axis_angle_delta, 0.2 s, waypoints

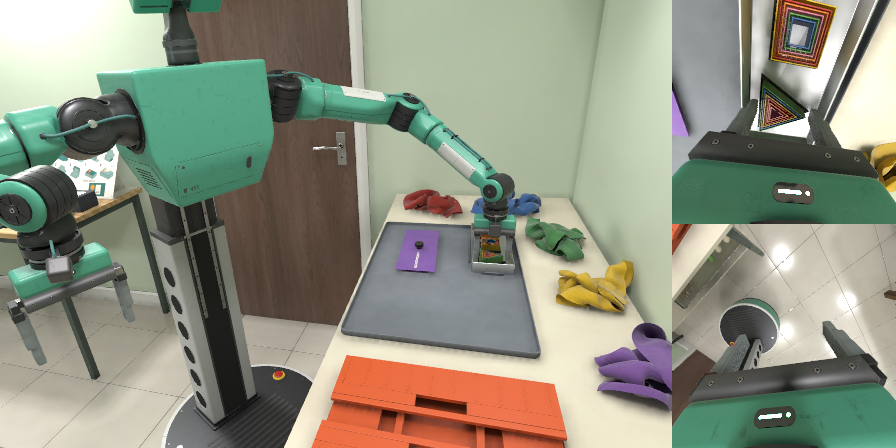R 382 -409 281, 0 0 -100, 0 -100 0, 110. L 553 595 34, 1 -1 -100, 89 46 0, 75. Base. Camera 1008 -503 640, -65 65 -39, 73 69 -7

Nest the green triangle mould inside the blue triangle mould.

right position: 0.0 0.0 0.0; rotation: 0.26 -0.97 -0.02 0.1
left position: 0.0 0.0 0.2; rotation: -0.05 0.06 1.00 0.8
base: 0.0 0.0 -0.1
